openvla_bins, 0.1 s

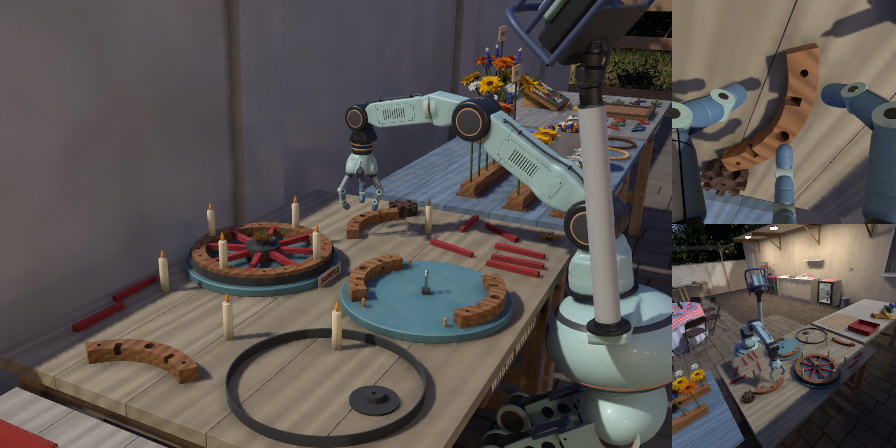R 72 -60 2099, 0 94 33, -82 -19 54, 72, tips 0 -44 147, 38 22 146, -38 22 146. Base. Camera 753, 1 -94 -34

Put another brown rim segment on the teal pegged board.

129 125 145 128 131 130 129 128 128 128 128 128 128 128 128 128 128 128 128
